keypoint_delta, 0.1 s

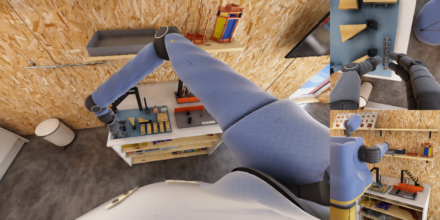R -328 775 405, 0 99 13, 12 13 -98, 17, tips 0 -21 176, 15 19 178, -15 19 178. Head -9 52. Camera 840, 0 79 62, 100 0 0

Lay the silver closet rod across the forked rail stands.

R497507498497500505498501496t500500500i500500500m500501500 E500500
